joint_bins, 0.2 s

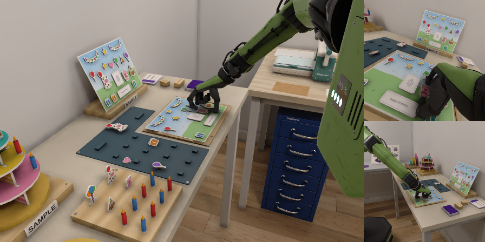R joints -49 78 58 34 105, 280 -639 5, 11 30 -95, 94 -33 1, 23, tips 17 20 107, 17 72 108, 7 45 64, -10 42 58. Torso joints 706. Base. Camera 286 301 522, 6 -86 -51, -100 -7 -1

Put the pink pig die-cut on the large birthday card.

127 128 122 142 128 72 127 127 128 127 130 128 128 127 131 128 128 130 128 128 128 128
